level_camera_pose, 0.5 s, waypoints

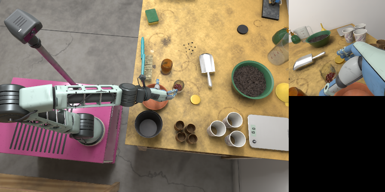R 107 884 340, 46 57 69, 83 0 -55, 81, tips 13 -10 103, 18 89 104, 3 90 105, -11 90 102, -24 88 86. Camera 1030, 0 95 31, 100 0 0
R527721335546557569583500445081t500500500i500500500m500500500r500500500l500500500

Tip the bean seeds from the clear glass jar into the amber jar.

R528723337550557565579500439081
